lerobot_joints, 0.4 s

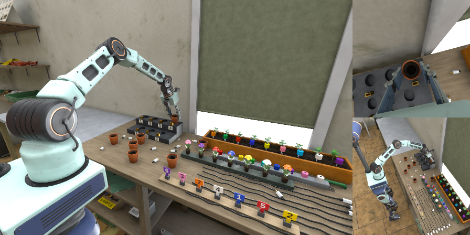R joints -19 58 -26 66 32 36 -14, 778 58 133, 43 1 -90, 1 -100 -1, 52. Torso joints 442. Base. Camera -146 -483 516, 81 47 -35, 50 -87 -1
{"j1.pos": -18.9, "j2.pos": 58.1, "j3.pos": -26.2, "j4.pos": 66.4, "j5.pos": 32.4, "j6.pos": 36.1, "j7.pos": -13.7, "grip.pos": 38, "t1.pos": 441.6, "forward.pos": 0.0, "left.pos": 0.0, "turn_left.pos": 0.0}

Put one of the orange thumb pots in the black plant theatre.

{"j1.pos": -19.4, "j2.pos": 59.6, "j3.pos": -27.2, "j4.pos": 66.5, "j5.pos": 34.9, "j6.pos": 35.2, "j7.pos": -15.2, "grip.pos": 35, "t1.pos": 441.5, "forward.pos": -0.1, "left.pos": 0.0, "turn_left.pos": 0.0}
